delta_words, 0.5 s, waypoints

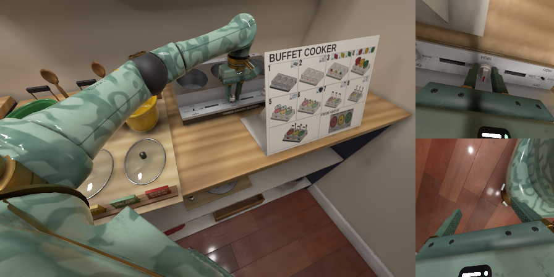R 265 901 -264, -13 97 -22, -87 0 49, 110. L 96 340 497, 0 100 0, -95 0 -31, 29. Base. Head 30 50. Camera 1263, 0 77 64, 100 0 0

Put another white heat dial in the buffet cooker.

R right 0 L down 11 away 1 tipaway 0 close 28 B500500500
